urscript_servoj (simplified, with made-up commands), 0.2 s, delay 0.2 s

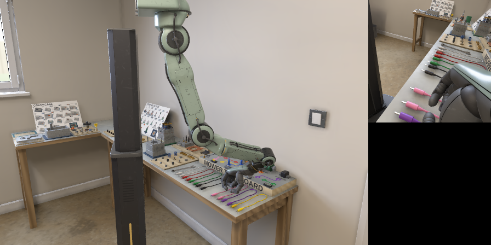R joints 1 11 63 25 -111 -108, 357 55 26, -38 -18 -91, -45 89 1, 4, tips 22 39 129, 24 74 130, 8 52 89, -14 48 80. Torso joints 838. Base. Camera -58 -1091 671, 16 96 -23, 99 -16 0
servoj([0.0109, 0.1971, 1.1019, 0.4284, -1.9430, -1.8840])
rq_move(245)
set_thumb([0.022, 0.039, 0.129])
set_index([0.024, 0.074, 0.130])
set_middle([0.008, 0.052, 0.089])
set_ring([-0.014, 0.048, 0.080])
set_torso([0.838])
set_base([0.000, 0.000, 0.0000])

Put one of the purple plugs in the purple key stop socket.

servoj([0.0130, 0.2282, 1.0128, 0.3984, -1.9287, -1.8801])
set_index([0.024, 0.073, 0.130])
set_ring([-0.014, 0.048, 0.079])
set_base([0.000, 0.000, 0.0001])
